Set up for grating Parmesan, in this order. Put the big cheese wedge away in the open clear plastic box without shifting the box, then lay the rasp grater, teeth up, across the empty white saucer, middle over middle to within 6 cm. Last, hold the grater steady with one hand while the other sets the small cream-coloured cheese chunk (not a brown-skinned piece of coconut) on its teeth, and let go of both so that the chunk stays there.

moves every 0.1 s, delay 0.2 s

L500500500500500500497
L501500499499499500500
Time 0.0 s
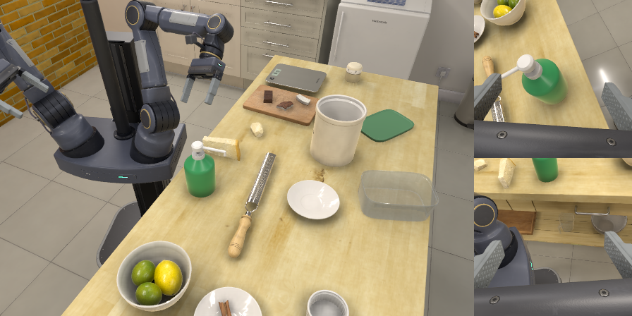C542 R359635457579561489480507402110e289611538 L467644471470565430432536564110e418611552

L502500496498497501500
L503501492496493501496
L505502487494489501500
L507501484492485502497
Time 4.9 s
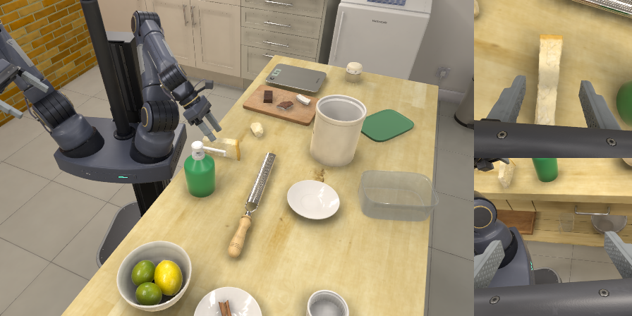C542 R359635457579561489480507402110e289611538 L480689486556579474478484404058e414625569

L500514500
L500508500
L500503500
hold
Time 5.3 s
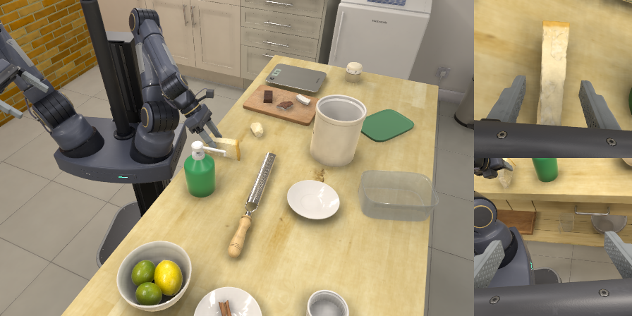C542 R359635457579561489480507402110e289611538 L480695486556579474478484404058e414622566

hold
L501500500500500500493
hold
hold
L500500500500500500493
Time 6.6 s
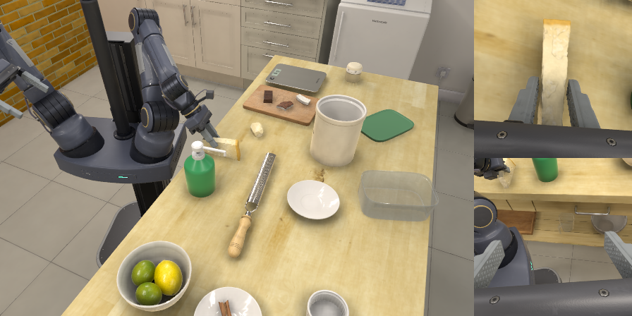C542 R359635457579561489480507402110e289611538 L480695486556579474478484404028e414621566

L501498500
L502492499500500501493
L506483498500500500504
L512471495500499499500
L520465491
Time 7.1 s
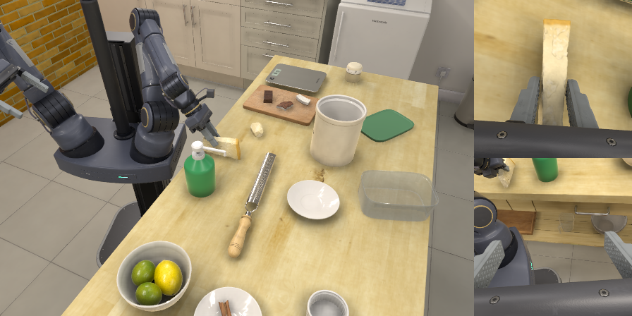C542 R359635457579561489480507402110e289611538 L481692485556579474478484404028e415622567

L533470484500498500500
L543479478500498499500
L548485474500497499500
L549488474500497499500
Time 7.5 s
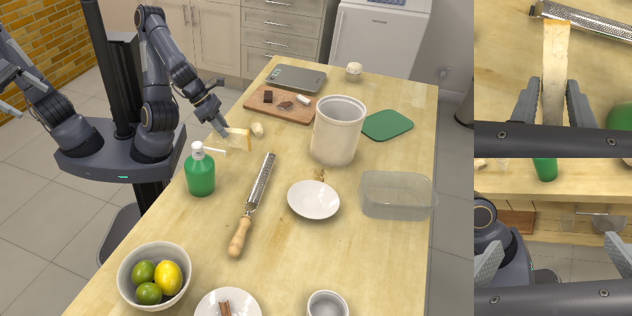C542 R359635457579561488480507402110e289611538 L495680479556579476481484403028e424615559

L549489475500497498500
L549490475500497498500
L550490475500498498500
L550491475500498498500
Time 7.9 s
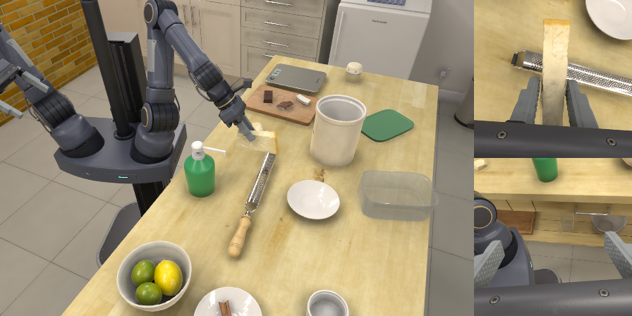C542 R359635457579561488480507402110e289611538 L516675469558579479485485402028e438605541

L550492476499498497500
L550493477499498497500
L550494477499498497500
L552494477499498496500
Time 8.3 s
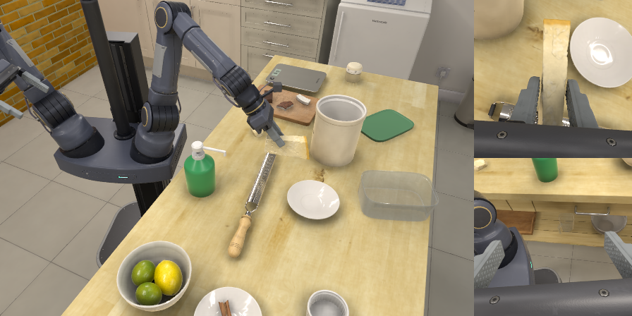C542 R359635457579561488480507402110e289611538 L540672457561577481488486402028e450603523

L552495478499499496500
L552495478499499496500
L551496479499499495500
L552496479499499495500e530521463
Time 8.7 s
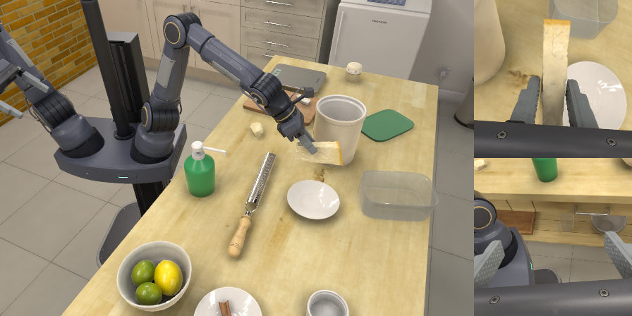C542 R359635457579561489480507402110e289611538 L563670447565574482489485402028e460606502

L553497480499499495500e537526472
L553498482498499495500e540530479
L549498483498500495500e539533485
L545498484499500495500e538536489
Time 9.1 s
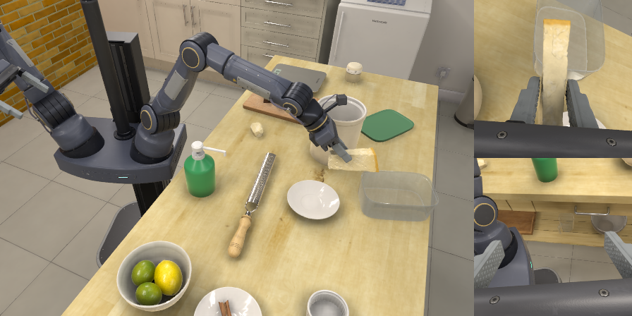C542 R359635457579561489480507402110e289611538 L583670439569570482489485402028e475617488

L540497487499499495500e536537490
L533497489499499496500e530535491
L526497492499500497500e524533492
L520497495499500497500e519530492
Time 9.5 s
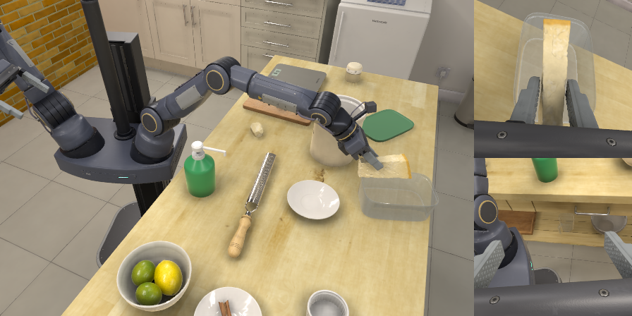C542 R359635457579561489480507402110e289611538 L600670432573566482489485402028e490633484

L513498497e512522494
L506498499e507513496
Le503506498
hold
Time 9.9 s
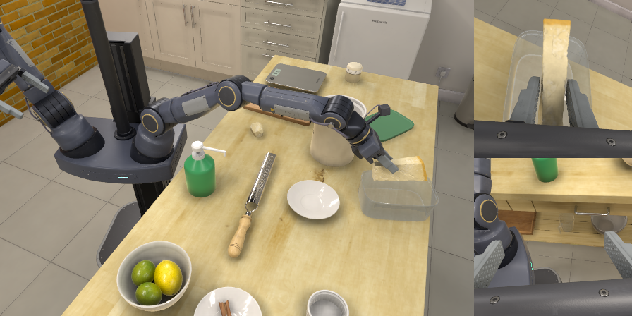C542 R359635457579561489480507402110e289611538 L607670430574565481488485402028e496642481

L499497501
hold
hold
hold
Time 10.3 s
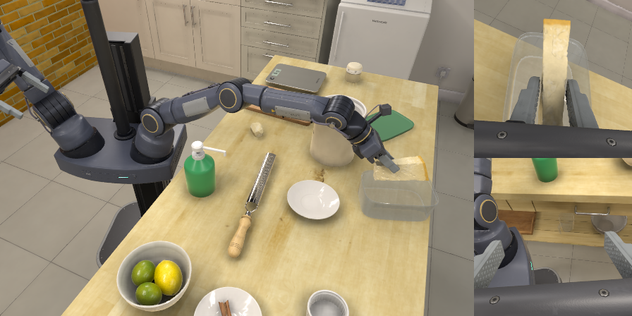C542 R359635457579561489480507402110e289611538 L607670430574564481488485402028e497643481

hold
L499497502
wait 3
L499503501
L498510501500499501500
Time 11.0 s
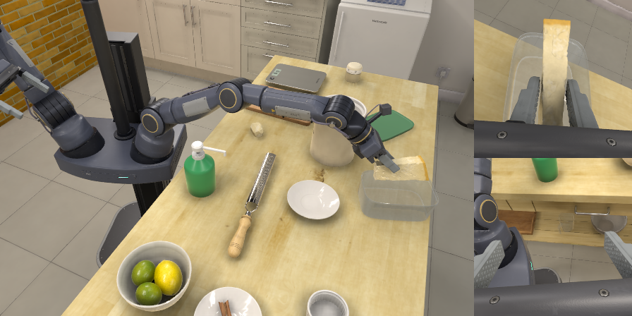C542 R359635457579561489480507402110e289611538 L607670431574564481488485402028e497643481

L498520501500499504500e507509503
L498527500500500506500e511515504
L499529501500500506500
L499527500500500505500
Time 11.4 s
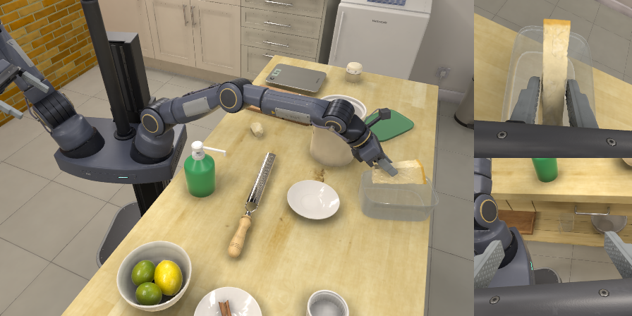C542 R359635457579561489480507402110e289611538 L607678430571568482490485402028e499646482

L498523500500500504500
L498520500500500504500
L498515501500500503500
L499512501500500502500
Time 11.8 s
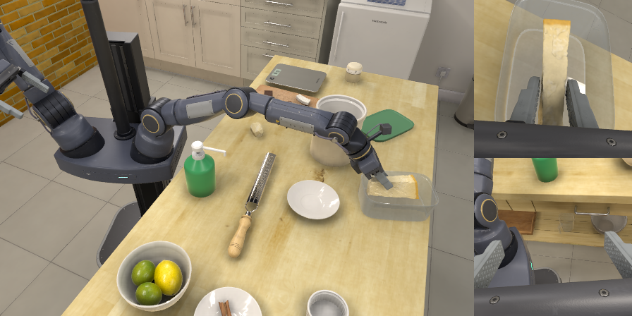C542 R359635457579561489480507402110e289611538 L607688430566573482491484402028e501652481

L499507501500500501500
L499504501500500501516
hold
hold
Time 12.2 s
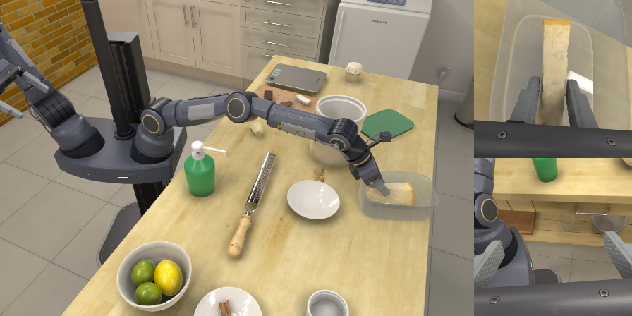C542 R359635457579561489480507402110e289611538 L607693430564575482492484402028e502654481

hold
hold
hold
L499498501
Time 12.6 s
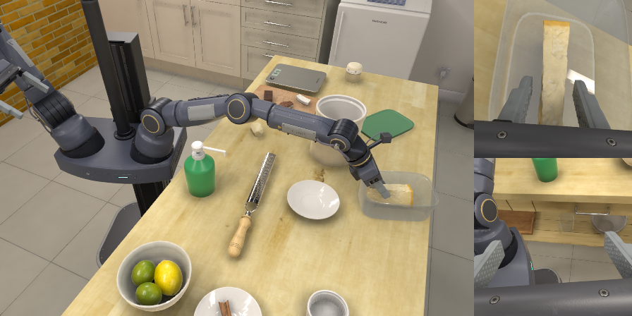C542 R359635457579561489480507402110e289611538 L607694430563575482492484402044e502655481

L498492501500500499500
L498483501500500498500
L496469502499500496500
L493459502498499495500
L483461502499494496500
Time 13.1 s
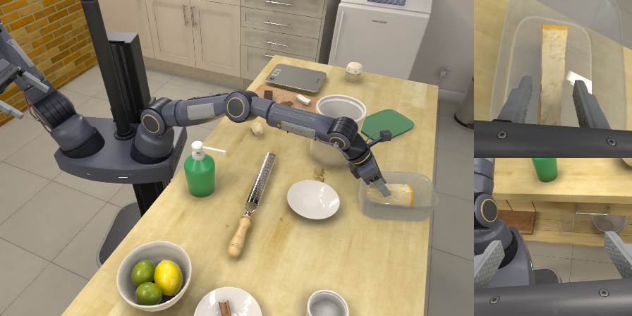C542 R359635457579561489480507402110e289611538 L606689430565574482491484402044e501650482

L472474501500489498516
L464491501501485501500
L461505502501482504500
L458510502501481505500
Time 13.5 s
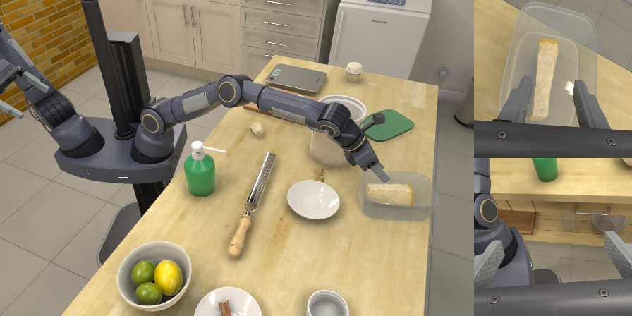C542 R359635457579561489480507402110e289611538 L598676430570570489502483401044e492636483

L456507502501481504500
L454503501502481504500
L451501501502481504500
L451501501501481504500
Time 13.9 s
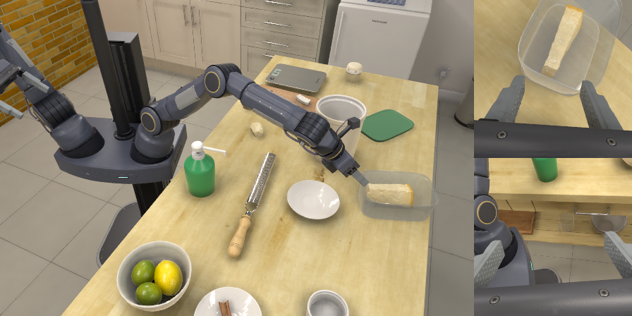C542 R359635457579561489480507402110e289611537 L580679430566575510530486406060e484628479

L450500501501481504500
L449499500501481504500
L448499500501480504500
L448501500501480504500
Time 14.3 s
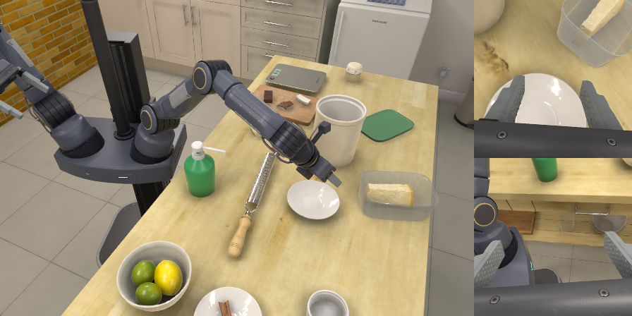C542 R359635457579561489480507402110e289611538 L559680430557577528555490417060e478625475

L449504500500481504500
L449506499500481504500
L450508499500481504500
L452512498500481505500
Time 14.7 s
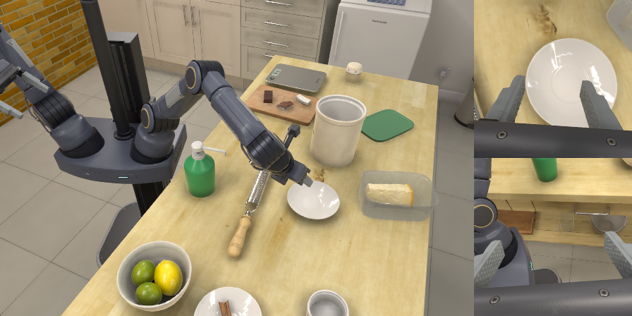C542 R359635457579561489480507402110e289611538 L537681429543579543577493436060e474624472

L455515498500482505500
L464515499500485504500e502505494
L471514500500488503500
L480510501500491502500
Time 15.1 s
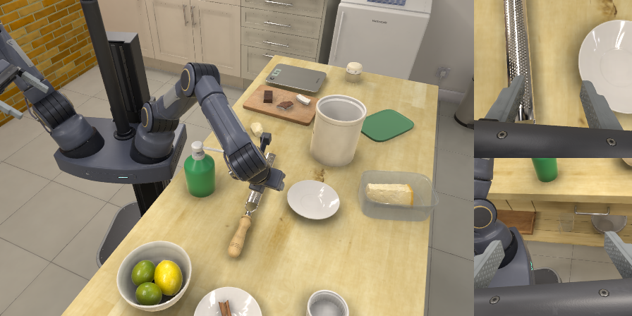C542 R359635457579561489480507402110e289611538 L518686428526581552591497459060e473625468

L488505500500495502500
L494502500500498501500
hold
hold
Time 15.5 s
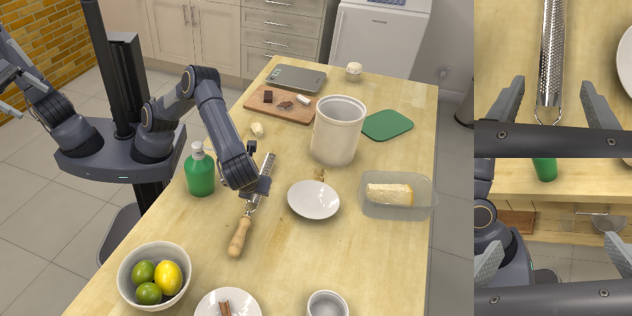C542 R359635457579561489480507402110e289611538 L510690428517582555595500470060e473626467

hold
hold
hold
L500500501
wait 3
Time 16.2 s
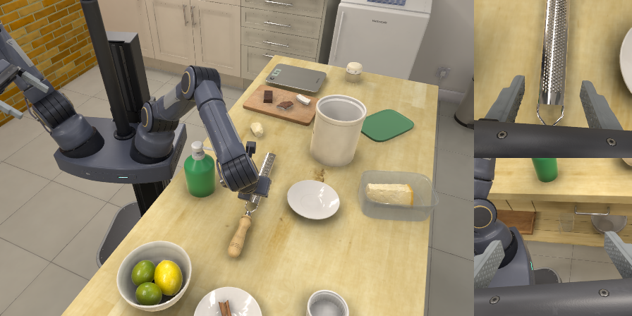C542 R359635457579561489480507402110e289611538 L510690428517582555595500470060e473626467

L500505503
L501512505
L501520506
L502524507
L501520506
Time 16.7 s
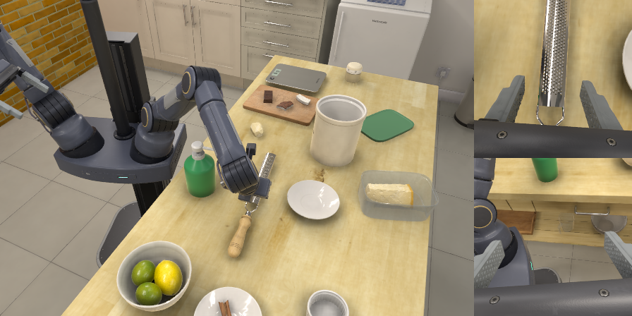C542 R359635457579561489480507402110e289610538 L511694429518582555595500469060e474626467

L501512504
L500505502
hold
hold
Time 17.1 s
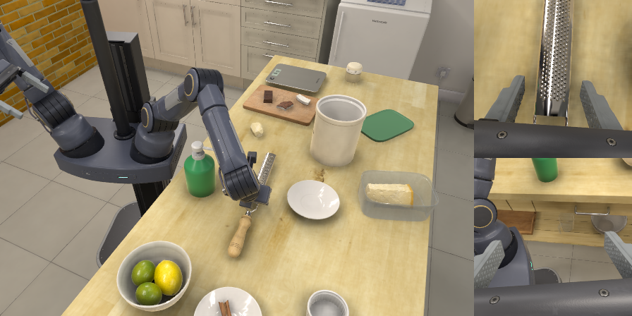C542 R359635457579561489480507402110e289610538 L511702430517582555595500470060e475627467

L499499501499500500460
L499499501500500500460
L500499501500500500460
L500499501
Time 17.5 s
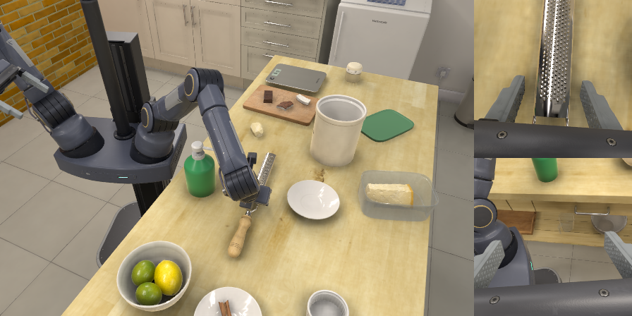C542 R359635457579561489480507402110e289610538 L511702430517582555595500470060e475627467

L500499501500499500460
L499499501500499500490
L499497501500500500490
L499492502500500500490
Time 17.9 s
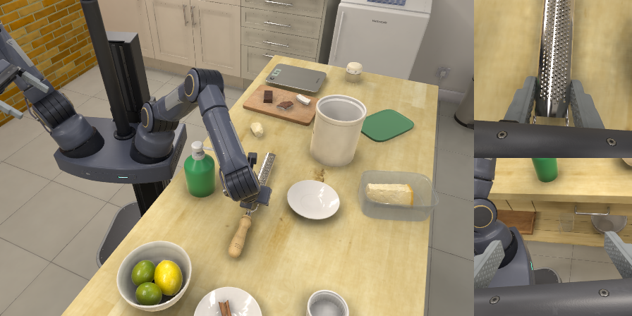C542 R359635457579561489480507402110e289610538 L511702430517582555595500470036e475628467

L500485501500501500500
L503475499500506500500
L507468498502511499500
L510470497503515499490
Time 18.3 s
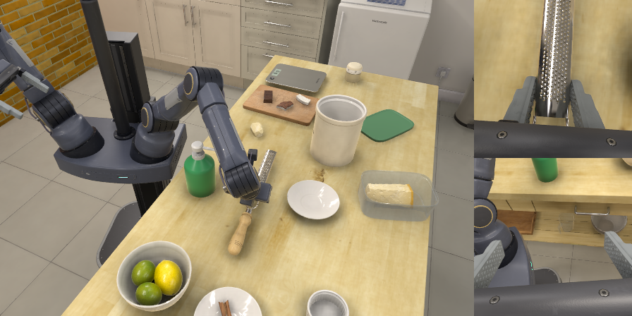C542 R359635457579561489480507402110e289611538 L512694430520582554593500465037e474626468

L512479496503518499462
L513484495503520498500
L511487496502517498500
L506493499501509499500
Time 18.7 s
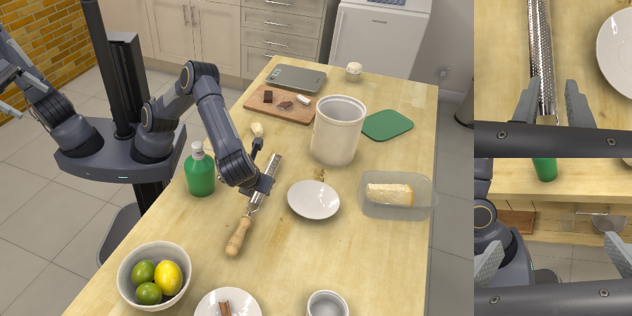C542 R359635457579561489480507402110e289610538 L517686428534579551583501444023e471623470

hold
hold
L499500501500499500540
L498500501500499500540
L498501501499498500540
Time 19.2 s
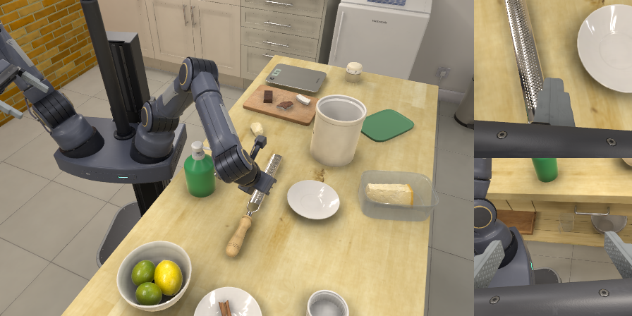C542 R359635457579561489480507402110e289610538 L519685428539578549578501437000e471622471

L497501501499496500540
L495502501499494501540
L494504501499493501540
L493506502498492501534
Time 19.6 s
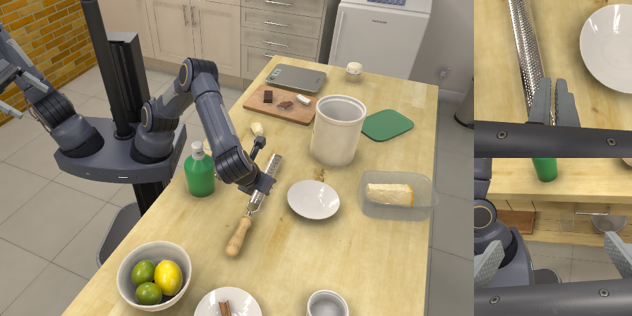C542 R359635457579561489480507402110e289610538 L518685427536579550581500441019e471623470

L493507502498491501500
L492510502498490501500
L492515502498489501500
L494520504498491501500
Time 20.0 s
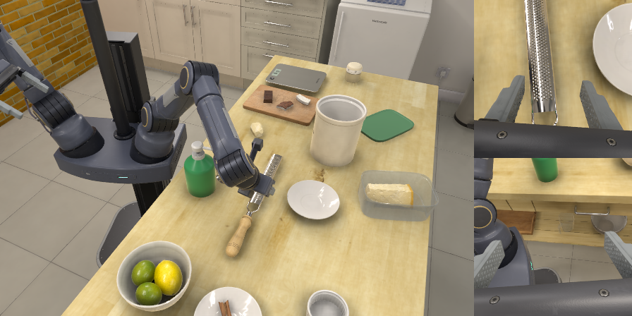C542 R359635457579561489480507402110e289610538 L515688428529580552587500451060e472624469

L496523505499493500500
L498520505
L500516505499499500500
L501510504
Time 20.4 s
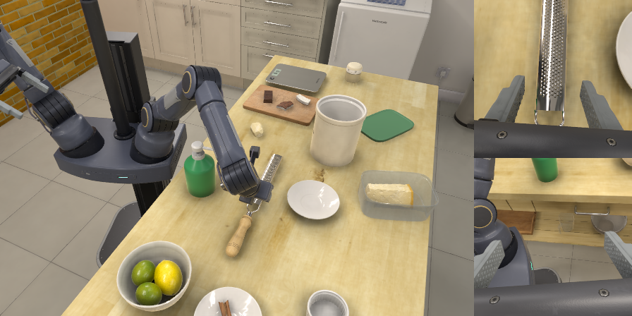C542 R359635457579561489480507402110e289611538 L513698429522581554593500463060e474627467

L500506503
L499503501
hold
hold
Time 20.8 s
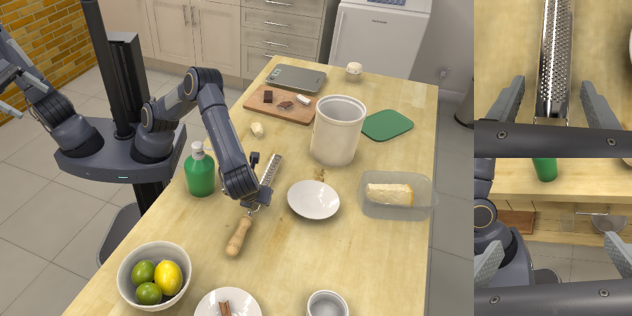C542 R359635457579561489480507402110e289611538 L513702430521582553593500463060e474627468

L500499501500500500460
L500499501500500500460
L499499501500500500460
L499499501500500500460
L499499501500500500460
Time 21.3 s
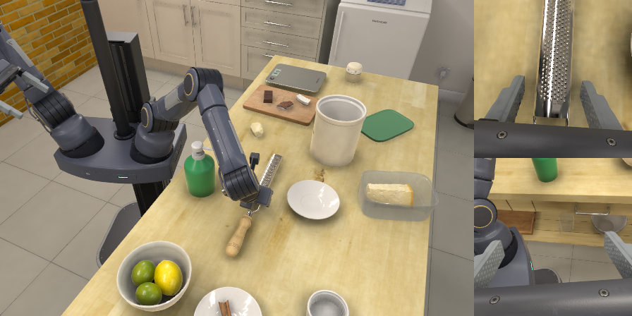C542 R359635457579561489480507402110e289610538 L513702430521582553593500463049e474627467

L500499501500500500490
L500497501500500500490
L500492501500500500490
L500485501500501500500
L503475499501505500500
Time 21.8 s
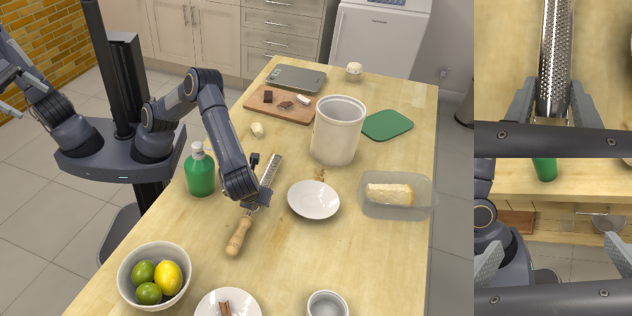C542 R359635457579561489480507402110e289611538 L513702430521582553593500463036e474627468

L506468498501510499500
L509471496502515499500
L511477496503517499500
L512482495503518498500
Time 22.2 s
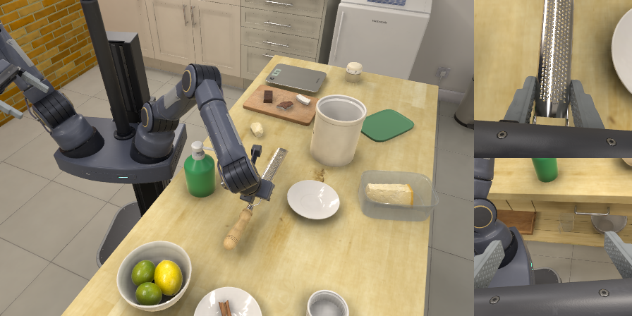C542 R359635457579561489480507402110e289610538 L515691429527581552588500453036e472624470

L512486495502518498500
L512488494502518498500
L512488494502518498500
L512489493502518498500
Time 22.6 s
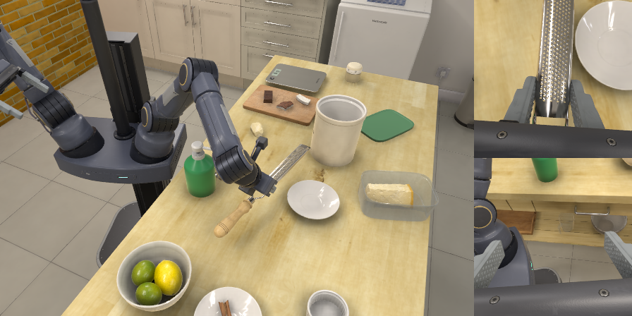C542 R359635457579561489480507402110e289610538 L521684426542578546572501431036e471621472

L513489493501519498500
L514491493501518498500
L516491493501518499500
L516492492500518499500
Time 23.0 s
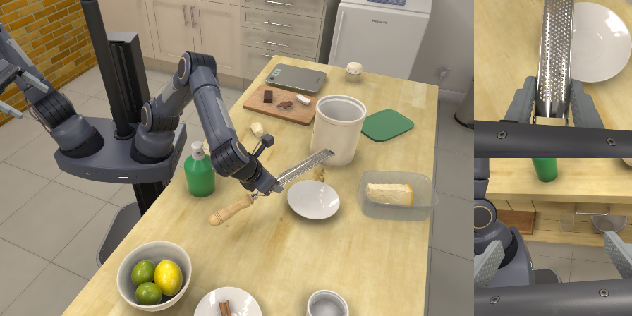C542 R359635457579561489480507402110e289610538 L526680423556576534551502414036e470618476

L517493491500519499500
L517494491500519499500
L518495491500518499500
L518495491500518500500
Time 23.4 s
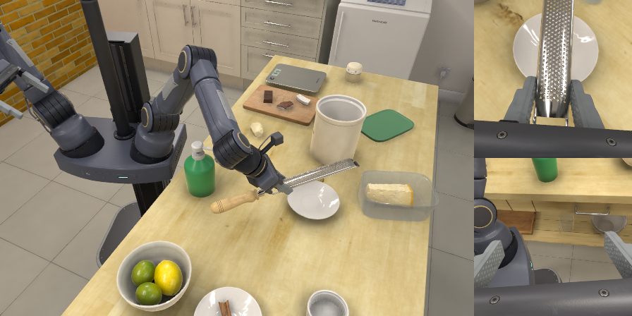C542 R359635457579561489480507402110e289610538 L534677419564575518525502403036e470616481

L518496492500519500500
L517498495499519500500
L515501498499518501500
L513504502500518502500
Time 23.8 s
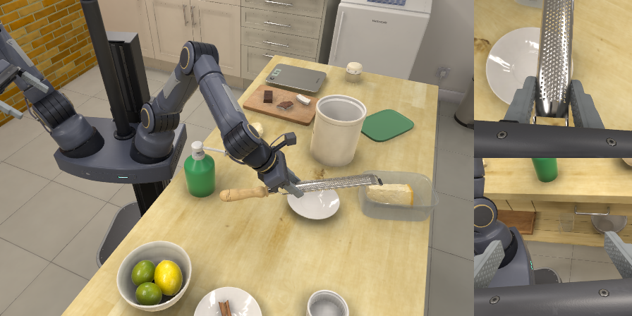C542 R359635457579561489480507402110e289610538 L542676415567574500497503400036e471615485

L511507506500519502500
L509510511500518502500
L507513515500518503500
L504518521501518504500
